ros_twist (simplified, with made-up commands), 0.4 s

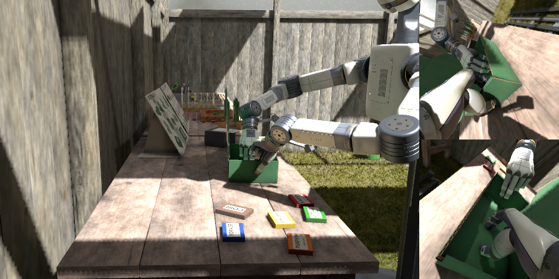R 561 -64 17, 1 0 -100, 10 100 0, 42, tips 16 19 124, 24 76 125, 6 76 125, -10 40 65, -21 39 58. L 572 102 47, 41 -16 -90, 10 99 -13, 16, tips 14 -33 123, 23 -65 125, 7 -64 126, -10 -41 58, -22 -41 52. Base. Camera 789 1378 428, -4 -98 -21, -100 4 0

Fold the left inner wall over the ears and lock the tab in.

right_twist: {linear: {x: 0.000, y: 0.000, z: 0.000}, angular: {x: 0.00, y: 0.00, z: 0.00}}
right_gripper: {position: 0.045}
right_thumb: {thumb_x: 0.000, thumb_y: 0.000, thumb_z: 0.000}
right_index: {index_x: 0.000, index_y: 0.000, index_z: 0.000}
right_middle: {middle_x: 0.000, middle_y: 0.000, middle_z: 0.000}
right_ring: {ring_x: 0.000, ring_y: 0.000, ring_z: 0.000}
right_little: {little_x: 0.000, little_y: 0.000, little_z: 0.000}
left_twist: {linear: {x: -0.002, y: 0.003, z: 0.001}, angular: {x: -0.35, y: 0.04, z: 0.00}}
left_gripper: {position: 0.000}
left_thumb: {thumb_x: 0.004, thumb_y: -0.021, thumb_z: -0.013}
left_index: {index_x: 0.000, index_y: 0.013, index_z: -0.006}
left_middle: {middle_x: 0.000, middle_y: 0.014, middle_z: -0.010}
left_ring: {ring_x: -0.002, ring_y: -0.002, ring_z: -0.002}
left_little: {little_x: -0.001, little_y: -0.002, little_z: -0.002}
cmd_vel: {linear: {x: 0.000, y: 0.000}, angular: {z: 0.000}}
